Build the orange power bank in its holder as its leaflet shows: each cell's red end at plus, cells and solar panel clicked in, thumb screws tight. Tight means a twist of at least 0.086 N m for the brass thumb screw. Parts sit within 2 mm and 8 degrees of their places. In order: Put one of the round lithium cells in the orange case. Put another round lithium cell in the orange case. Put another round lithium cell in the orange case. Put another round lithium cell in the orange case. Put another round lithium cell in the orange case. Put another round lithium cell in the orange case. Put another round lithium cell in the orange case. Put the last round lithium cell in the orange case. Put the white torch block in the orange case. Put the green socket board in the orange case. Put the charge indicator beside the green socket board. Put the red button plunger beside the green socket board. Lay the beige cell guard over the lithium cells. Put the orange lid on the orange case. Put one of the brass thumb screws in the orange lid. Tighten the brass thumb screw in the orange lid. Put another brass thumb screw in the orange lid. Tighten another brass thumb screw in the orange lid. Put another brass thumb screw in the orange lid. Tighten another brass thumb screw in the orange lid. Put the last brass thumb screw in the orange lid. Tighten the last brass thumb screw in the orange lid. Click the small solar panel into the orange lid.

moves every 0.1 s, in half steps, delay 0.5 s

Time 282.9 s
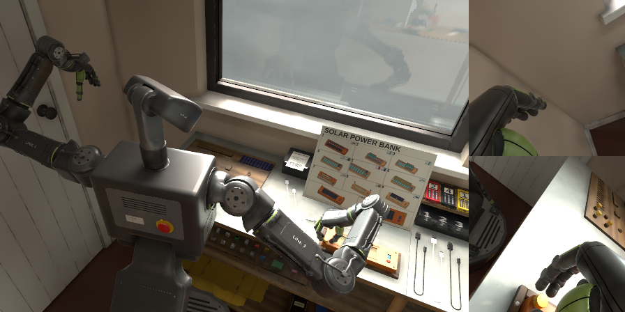C539 R583741442498600499403498523020t515529625i523564625m506565625r490540566l478539560e569691379 L363655539500600499477499403096t515512623i521394624m504394625r487393622l472396602e324655469

R500498497500438500500
R500498497500442500500
R497498500501458501500
R499498501501482501500
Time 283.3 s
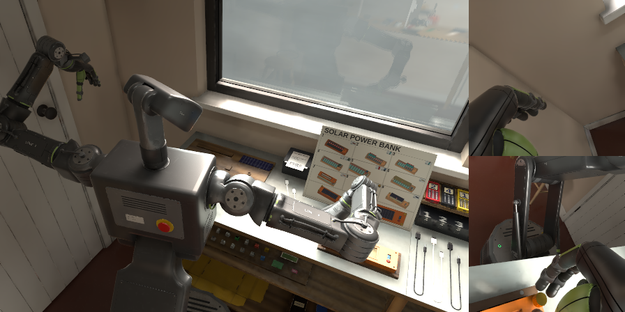C539 R583741442498600497414497450020t515529625i523564625m506565625r490540566l478539560e580671394 L363655540500600499477499403096t515512623i521394624m504394625r487393622l472396602e324655469

hold
hold
Rt500502500i500498500m500499500
Rt500506500i500495500m500495500
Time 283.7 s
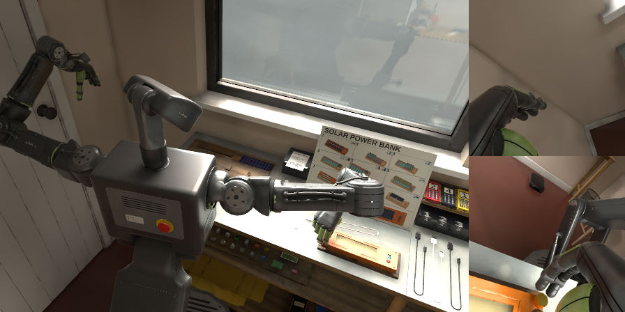C539 R583740442499600496441497420020t515529625i523564625m506565625r490540566l478539560e582654406 L363655540500600499477499403096t515512623i521394624m504394625r487393622l472396602e324655469

R500498500500502500500i500495500
R501498499500504500500t500506500i500494500m500495500
Ri500499500m500495500
R500498500500504500500t500500499m500495500
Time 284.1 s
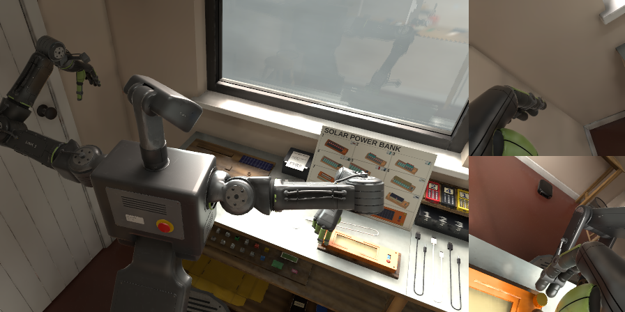C539 R583740442499600496442496419019t515530625i523564626m506564625r490540566l478539560e582653406 L363655540500600499477499403096t515512623i521394624m504394625r487393622l472396602e324655469

R500500500500508500500t500503499i500496499m500499500
R500500500500530500500t501508497i499493498m500499498r500500499l501500499
R500498500500554500500t501511497i499493498m500498498r500500497l501500497e494566443
R500500500500566500500m500496498e482614418
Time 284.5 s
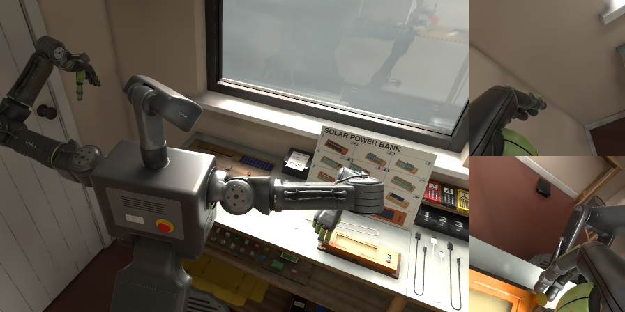C539 R583740442499600496441496420010t515534625i524560626m506559625r490540566l478539560e582654406 L363655540500600499477499403096t515512623i521394624m504394625r487393622l472396602e324655469

R501500499500580500500i498493498r500500497
R500500497499596499500t502510497r500500497l501500498
R499500496499604499500t503511497i498491497m500496498l501500498e451586427
R500500497500604500500t503512496r500500497l500500498
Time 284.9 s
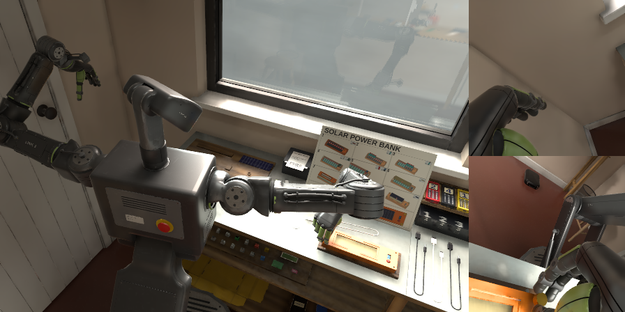C539 R583740442498600497424497435008t515535624i524559626m506558625r490540565l479539559e582660400 L363655540500600499477499403096t515512623i521394624m504394625r487393622l472396602e324655469

R499500499500604500500r500500497l500500498
R497500497500606500500l500500498
R497498497499604499500i498493498r500501497l500501498
R497498497499604499500
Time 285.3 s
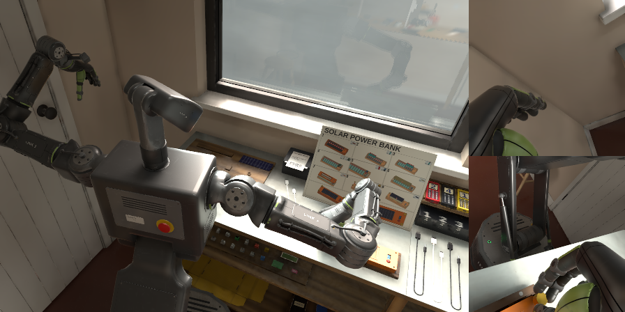C539 R583741442497600499400497496007t514536624i524559626m506557625r490540561l479539556e574684384 L363655539500600499477499403096t515512623i521394624m504394625r487393622l472396602e324655469

R497500497500606500500t505513497l500501498
R496500499500604500500
R496500499499604499500r500501499l500501499
R497500500499604499500e421534475
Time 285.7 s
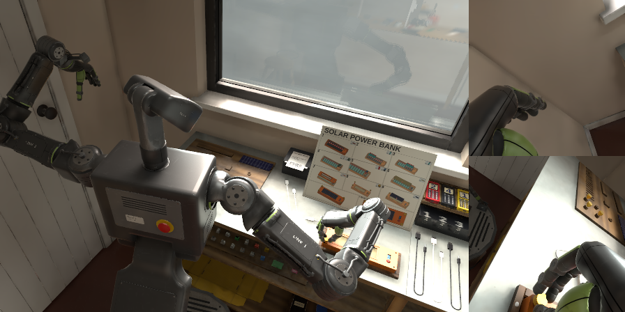C539 R583741442498600501426498567007t513536624i524558626m506557624r490540558l479540553e559697369 L363655539500600499477499403096t515512623i521394624m504394625r487393622l472396602e324655469

R496500501500604500500
R494500503501602499500t506511496i498491497r499502499e432556515
R496500504500604497500
R496500504499604499500
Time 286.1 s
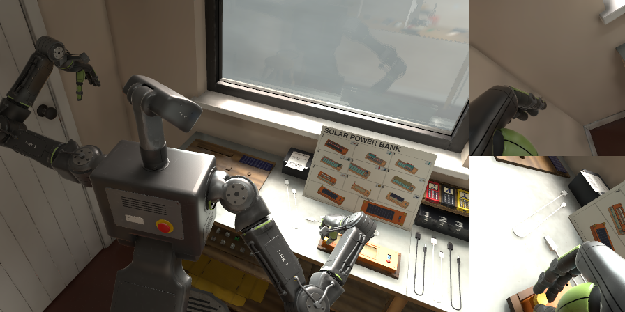C539 R583741441499600501496499600007t513536625i524558626m506558625r490541557l478541551e542705358 L363655539500600499477499403096t515512623i521394624m504394625r487393622l472396602e324655469

R497500506500604500500
R497500506500604500500
R499500507497604500500
R500500506497602500500
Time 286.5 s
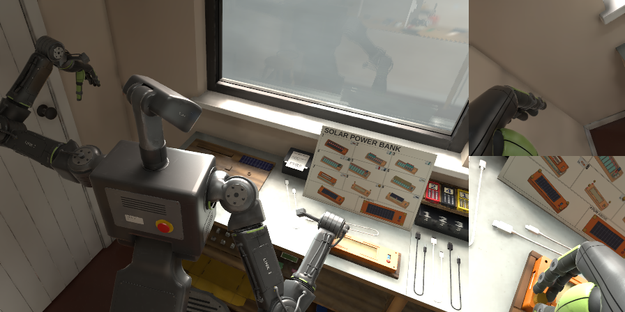C539 R582741441502600501568498573007t514537624i525559626m506558625r490543556l478541551e527717361 L362655539500600499477499403096t515512623i521394624m504394625r487393622l472396602e324655469

R501498504499586499500e483548640
R501498504500568500500e442546665
R501498504499560501500e437528665
R501498504497564500500e451504653
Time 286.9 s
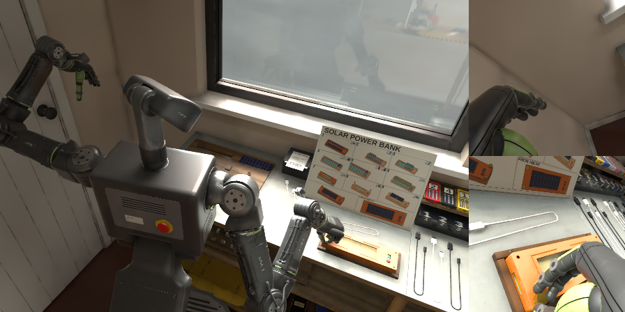C539 R582741441503600500600497504007t514537624i525559626m506558625r490543556l478542551e525731381 L362655539500600499477499403096t515512623i521394624m504394625r487393622l472396602e324655469

R501498504497582500500e465482662
R501498504499582501500e480468646
R500498503499546501500
R501498501497514500500
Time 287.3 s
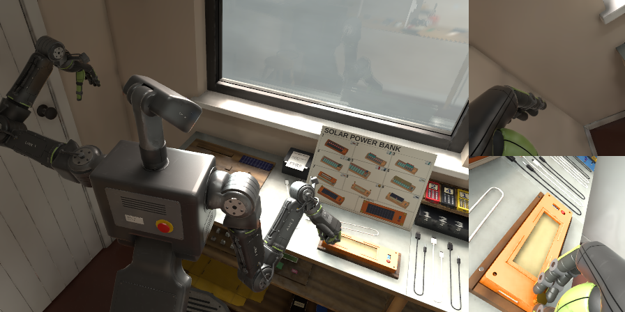C539 R582741442503600499586497449007t515536624i525558626m506557625r490543556l478542551e515740413 L362655539500600499477499403096t515512623i521394624m504394625r487393622l472396602e324655469

hold
hold
R503498500500498500500t502506499i498494498m500497499
R503498500500496500500t500501500i500499500m500499500
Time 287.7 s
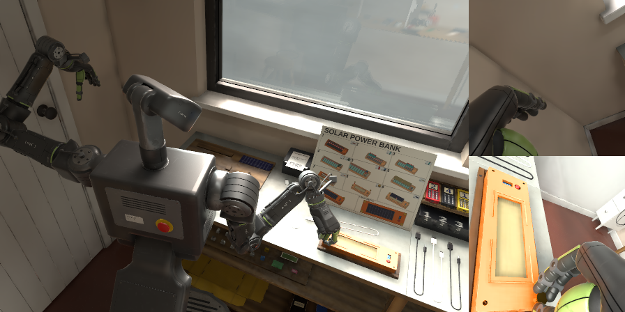C539 R582740443502600498551498414007t516537624i525560626m507559625r490543556l478542551e510736439 L362655540500600499477499403096t515512623i521394624m504394625r487393622l472396602e324655469

Rt500498500i500502500m500502500
R503498500500488500500t500496500i500504500m500504500
R504500499500448500500t500494500i500506499m500506500r500499501l500499501e495520436
R503500497500406500500t500494500i499504499m500506500r500499502l500499504
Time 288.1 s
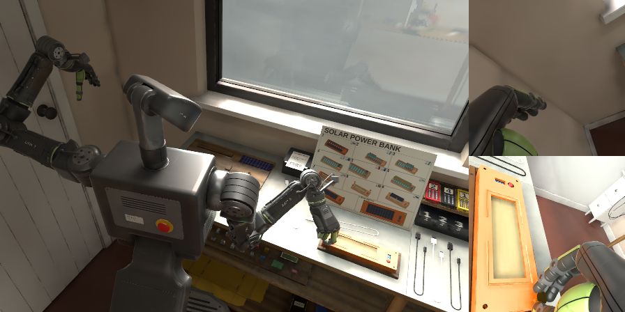C539 R582740443502600497551497414007t516537624i525560626m507558625r490543556l478542551e510735440 L362655539500600499477499403096t515512623i521394624m504394625r487393622l472396602e324655469

R503498494500386500500i499501499m500504500r500498506l500499503e480524380
R500498494500384500500m500500499r500499504l501499506
R501498496501386499500i499498500m500498500r501497504l501499504
R504498496501386499500t499499500r501498503l500500503
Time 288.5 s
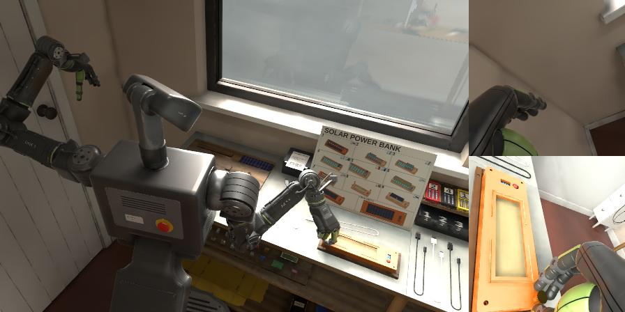C539 R582740443502600498565497424015t516533624i525564626m506563625r490543556l478541551e509737434 L362655540500600499477499403096t515512623i521394624m504394625r487393622l472396602e324655469

R504498496501388499500i500499500r500499503l500500502
R504498496503388500500
R504498496501386501500r500501503l501499501
R506498497501386501500r500501502e570458417
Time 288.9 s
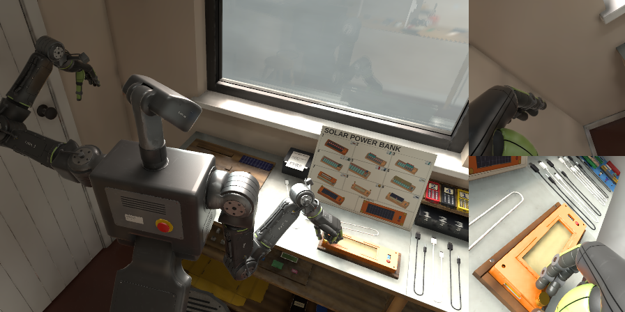C539 R582741442502600499600498499020t516530624i524565626m506565625r490540561l478540557e507740409 L362655539500600499477499403096t515512623i521394624m504394625r487393622l472396602e324655469

R506500497503384500500
R506498500503384500500e590452462
R506498500503384500500
R507498501501382499500e610430479
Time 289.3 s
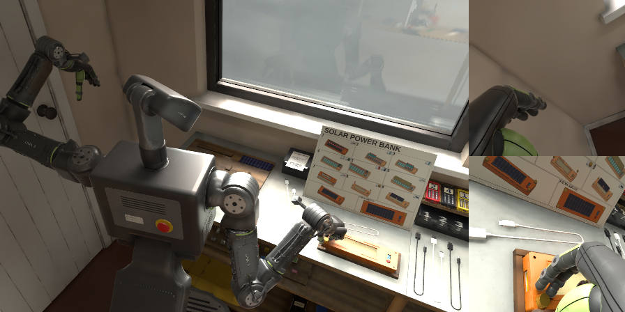C539 R582741442501600501567499574020t515529624i524564626m506564625r490539565l478539559e516735385 L362655539500600499477499403096t515512623i521394624m504394625r487393622l472396602e324655469

R506498503500382500500e619404476
R504498501499386501500e619390490
R504498501500384500500e617378509
R503498503501384501500e608372530
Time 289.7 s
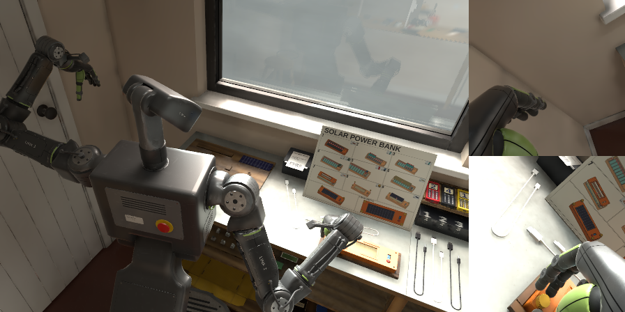C539 R582741442499600502487498599020t515529624i524564626m506564625r490540566l479539559e535724376 L362655539500600499477499403096t515512623i521394624m504394625r487393622l472396602e324655469

R500498503501384501500e595376554
R500498503500388500500
R500498503500424500500
R500496500500470500500
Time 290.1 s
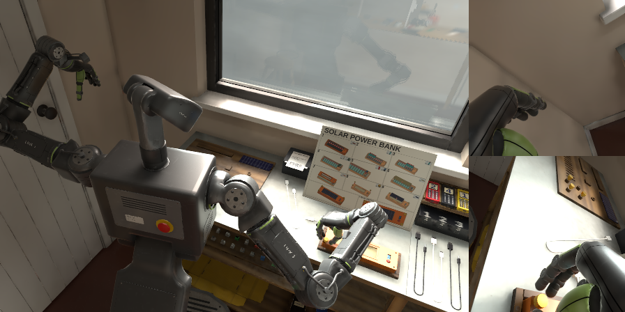C539 R583741441498600500415498553020t515529624i524564626m506564625r490540566l479539559e561702375 L363655539500600499477499403096t515512623i521394624m504394625r487393622l472396602e324655469

hold
hold
Rt500503500i500496500m500496500
R499500501500502500500t500505500i500494500m500495500
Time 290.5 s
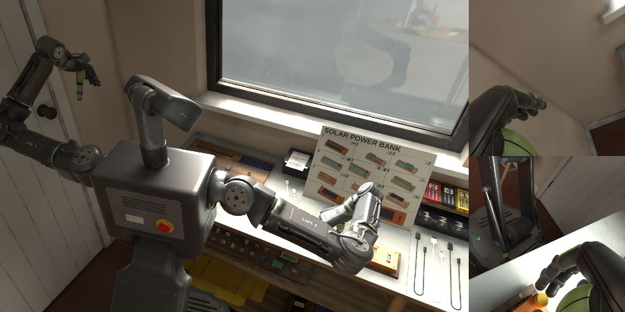C539 R583741442498600498402497480020t515529624i524564626m506564625r490540566l479539559e576681387 L363655540500600499477499403096t515512623i521394624m504394625r487393622l472396602e324655469

R499500501500504500500i500494500m500495500
R499498501t500504500i500494500m500495500
R500498500500504500500t500504500i500499500m500495500
R500498500500510500500t500499500m500494500e496500490
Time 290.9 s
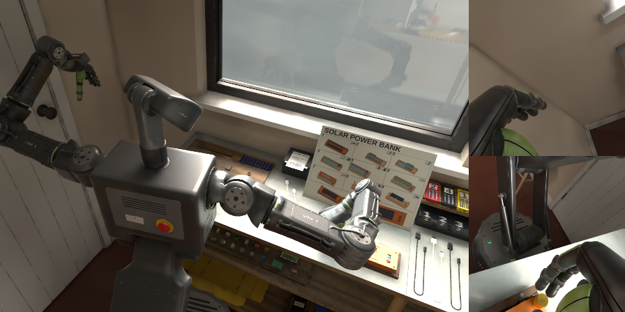C539 R583741441498600498402497478019t515529624i524564626m506564625r490540566l479539559e576681387 L363655539500600499477499403096t515512623i521394624m504394625r487393622l472396602e324655469

R500500500500540500500t501505498i499495498m500498498e481524473
R500500500500572500500t501513496i498491497m499495496r500500498l500501498
R500500497501588499500t502516495i498490497m499494496r500500497l501500497
R501498496501590499500t502517494i498490496l501500497e443550438
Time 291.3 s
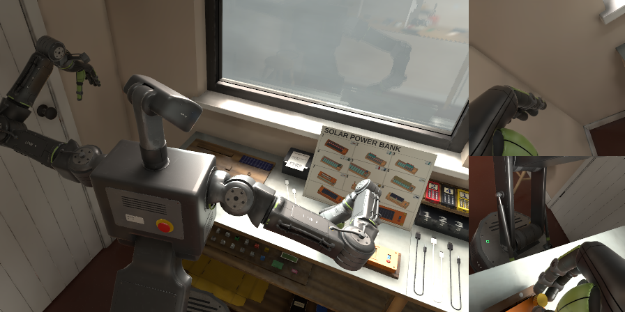C539 R583741442498600498402497481010t515533625i524559626m507558626r490540566l479539559e576682387 L363655539500600499477499403096t515512623i521394624m504394625r487393622l472396602e324655469

R500498497500590500500t504518493i498489496m500494497r500500497l501501498
R499498499500590500500t504520492i497488495m500492496r500500497l501500498
R499498499500590500500t505519493l500500498
R499498499500590500500r500500497l500500498e427530448
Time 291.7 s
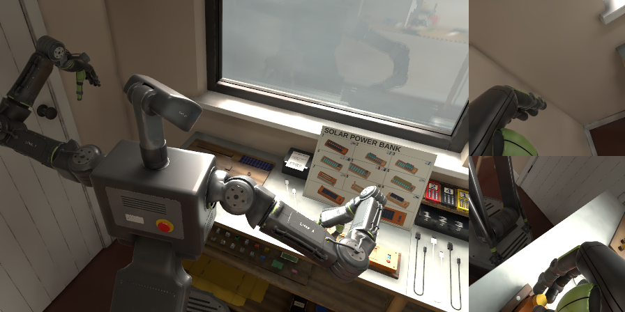C539 R583741442498600499403498526007t514535624i524557626m506556624r490540564l479539558e569690378 L363655540500600499477499403096t515512623i521394624m504394625r487393622l472396602e324655469

R499498499500590500500l500500498
R497498500500590500500
R497498500500590500500r500501498l500501498
R497498500500590500500
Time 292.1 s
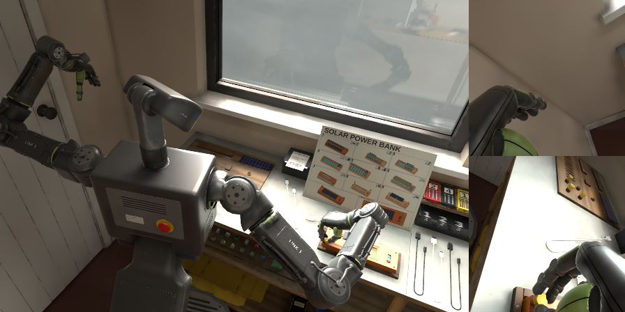C539 R583741441498600501441498581006t513536624i524557625m506556624r490540561l479539555e555699365 L363655539500600499477499403096t515512623i521394624m504394625r487393622l472396602e324655469

R496498501500590500500
R496498501500590500500t505519493r499501499l500501499e446552518
R496498501500590500500
R496498504500590500500
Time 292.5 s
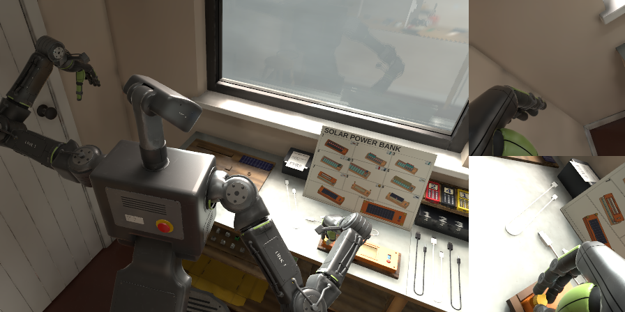C539 R583742441500600502505498600006t513536624i524557625m506556624r490540559l479540553e540705357 L363655539500600499477499403096t515512623i521394624m504394625r487393622l472396602e324655469

R496498504497590500500t507519493r500501499
R497498503499584501500
R497496503500554500500
R497496503497520500500
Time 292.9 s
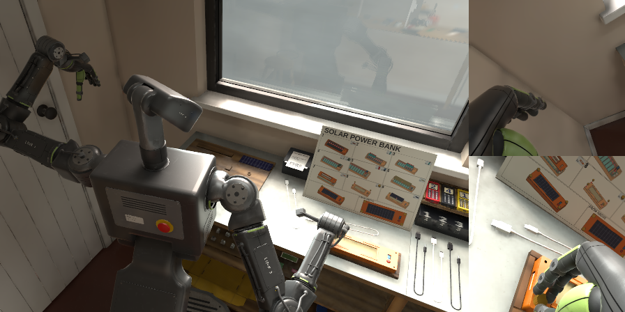C539 R582741441502600502567498574006t513536624i524557625m506557625r490541557l478541551e528715359 L363655539500600499477499403096t515512623i521394624m504394625r487393622l472396602e324655469

R499498501
Rt510518493i497488495m499489495r500501499
R499498501499502501500
R500498500500518500500
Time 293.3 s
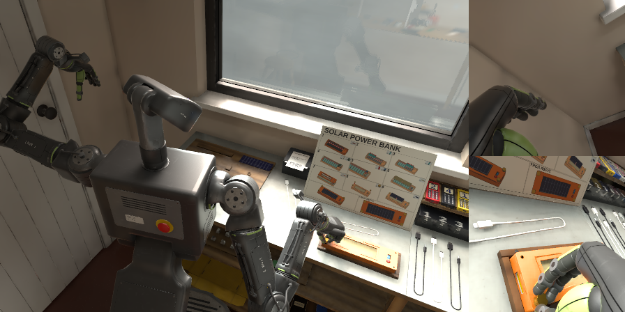C539 R582741441503600501596497527006t512536623i524557625m506557625r490542556l478541551e525726372 L363655540500600499477499403096t515512623i521394624m504394625r487393622l472396602e324655469

R500498497500530500500
R500498497499522501500
R500498497499510501500t511519493m499491496
hold
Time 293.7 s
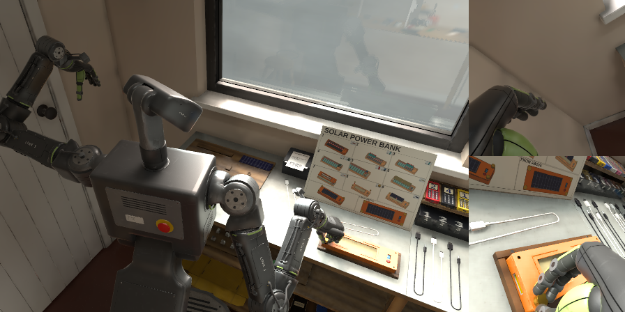C539 R582741441503600500597497525006t512536623i524557625m506557625r490543556l478541551e525727373 L363655539500600499477499403096t515512623i521394624m504394625r487393622l472396602e324655469

hold
R500498500500518500500i496486495m500494497
R500498500500532500500t511518493i496484494
R501498501500524500500m501499499
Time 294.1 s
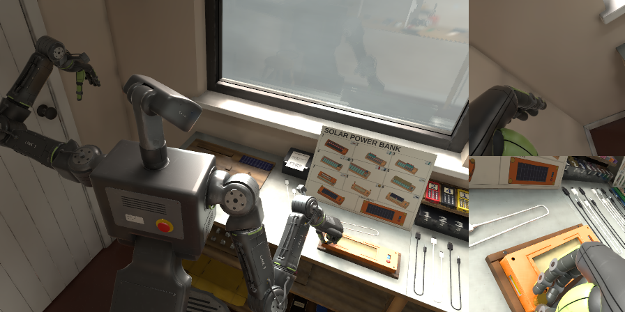C539 R582741441503600500599497510005t512537623i525557625m506556624r490543556l478541551e525729377 L362655540500600499477499403096t515512623i521394624m504394625r487393622l472396602e324655469

R501498501
hold
hold
hold
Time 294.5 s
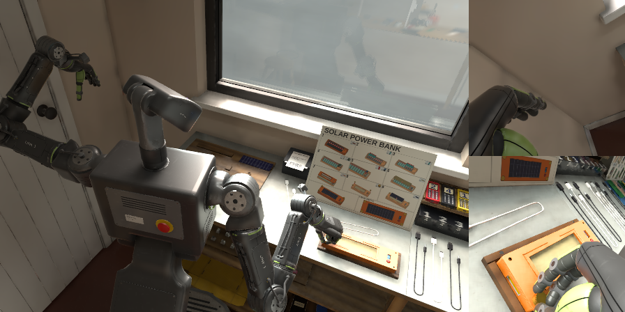C539 R582741441503600500600497498003t513537623i525559626m505552623r490543556l478541551e525731381 L362655539500600499477499403096t515512623i521394624m504394625r487393622l472396602e324655469

hold
R504500501
hold
hold
R503500500499518501500
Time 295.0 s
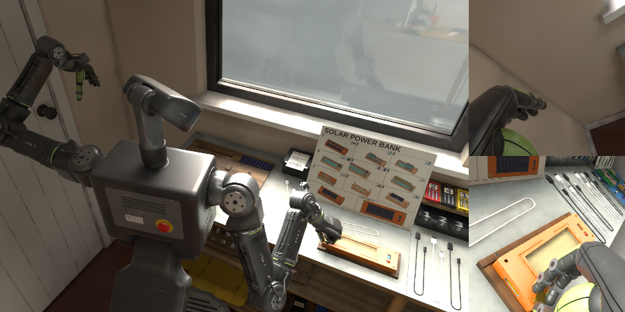C539 R582741441503600500600497494003t515537623i526559626m506553623r490543556l478541551e525731383 L362655539500600499477499403096t515512623i521394624m504394625r487393622l472396602e324655469

R501498501499532501500t508518493i495483493m500499500e513510535
R501498501500524500500
hold
hold
R503500500500518500500e500512531
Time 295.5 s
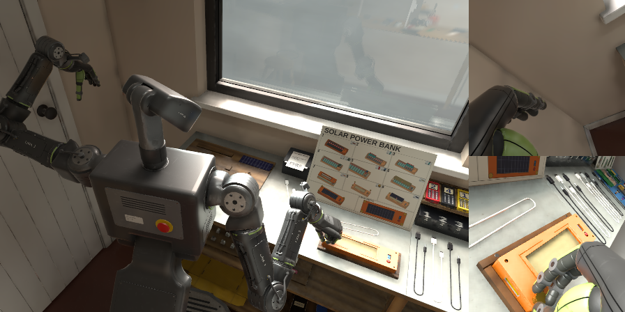C539 R582741441503600499599497489003t515537623i526558626m506553623r490543556l478541551e526732385 L362655539500600499477499403096t515512623i521394624m504394625r487393622l472396602e324655469

R503500500500534500500e466534587
R501500501499526501500e458530582
hold
Rt510518493i494483493m500496499
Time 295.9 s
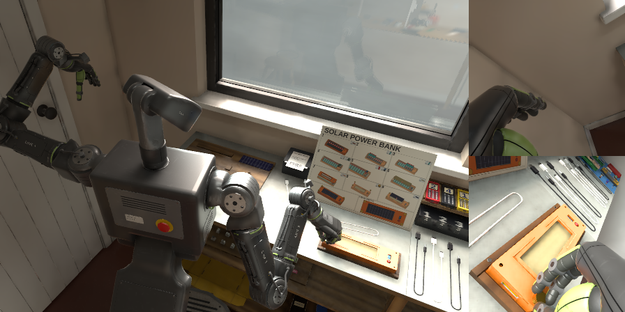C539 R582741441503600499598497479003t515538623i526558626m506554624r490543556l478541551e527733387 L362655539500600499477499403096t515512623i521394624m504394625r487393622l472396602e324655469

hold
hold
hold
Rt506509497i497491497m500498499
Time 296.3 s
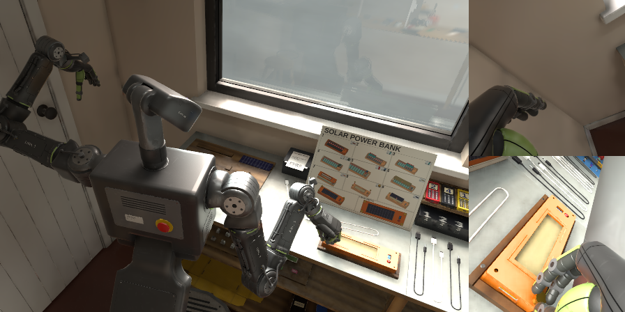C539 R582741441503600498593497464003t514538623i526557626m506555624r490543556l478541551e521737400 L362655540500600499477499403096t515512623i521394624m504394625r487393622l472396602e324655469

Rt500501500i500499500m501500500
Rt500498500i500502500m500502500
Rt500496500i500504500m500505500
Rt501492500i500508499m500510500r500499502l500499501
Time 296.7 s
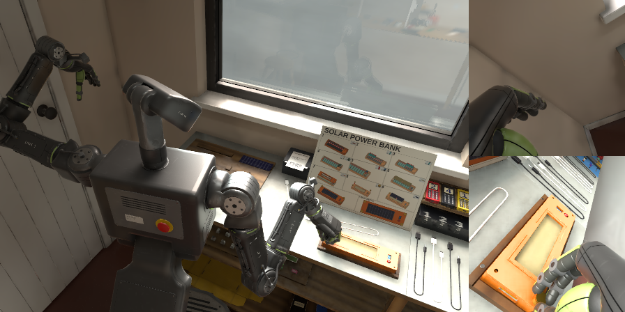C539 R582741441503600498593497464004t514537623i525558626m506554624r490543556l478541551e521737400 L362655540500600499477499403096t515512623i521394624m504394625r487393622l472396602e324655469

Rt502491501i499507499m500511501r500498506l501497503
Rt501495501i498504499m500506501r500499504l500498505
Ri498500500r500497504
R501488501r500499505l500500502e492506523
R501470501500498500500l500501503e479512561
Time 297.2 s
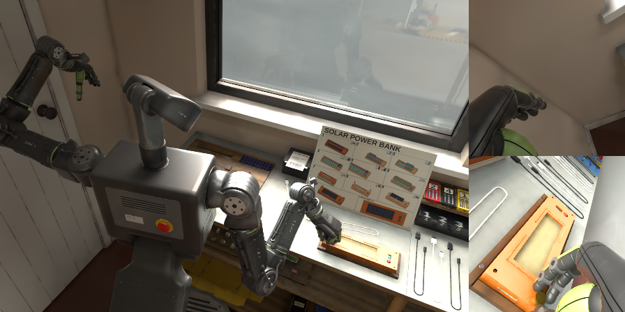C539 R582741441503600498593497464013t513533624i526563626m506559624r490543556l478541551e521737400 L362655539500600499477499403096t515512623i521394624m504394625r487393622l472396602e324655469

R490466521500486500500i500499500e477512570
R475476557500464500500r500500502l501500502
R460486590500444500500r500500501l501500501
R449494609500430500500m501500500
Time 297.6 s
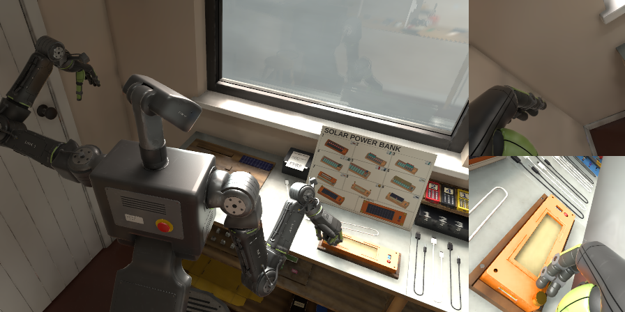C539 R582740441503600498593497464023t514528625i524566626m506565625r490539562l478539556e521738402 L362655539500600499477499403096t515512623i521394624m504394625r487393622l472396602e324655469

R442498614501422501500l500500501
R438498612501420501500e520496497
R433498605503420500500e539492488
R430500597501420501500e534492497
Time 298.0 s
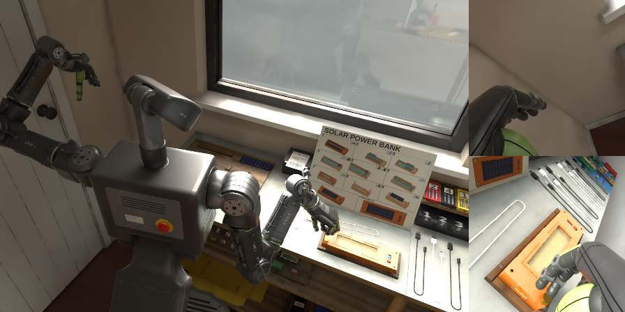C539 R577734453503600499599497488022t514528625i524565626m506565625r490540566l479540558e518739412 L362655540500600499477499403096t515512623i521394624m504394625r487393622l472396602e324655469

R425500589501420501500e524494510
R419498580503418503500
R415500570503418503500
R410498560501420501500
